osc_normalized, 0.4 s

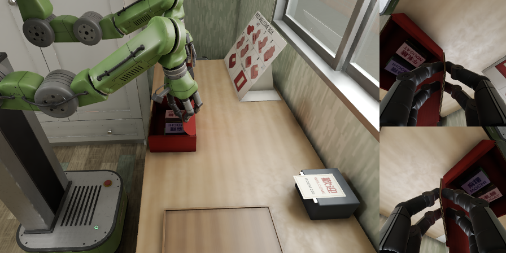R 578 -140 185, 20 12 -97, -71 71 -6, 0, tips 18 -8 147, 18 5 145, -18 10 146, -18 -3 145. L 579 144 184, 20 -12 -97, 71 70 5, 0, tips 19 8 147, 18 -5 145, -18 -9 146, -18 4 145. Base. Camera 563 -742 646, 3 76 -65, 100 -4 0

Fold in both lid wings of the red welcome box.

[-0.084, 0.065, -0.014, 0.057, -0.074, -0.524, 1.00, 0.000, 0.000, 0.000, 0.000, 0.000, 0.000, 0.000, 0.000, 0.000, 0.000, 0.000, 0.000, -0.081, -0.063, -0.016, -0.050, -0.064, 0.528, 1.00, 0.000, 0.000, 0.000, 0.000, 0.000, 0.000, 0.000, 0.000, 0.000, 0.000, 0.000, 0.000, 0.000, 0.000, 0.000]
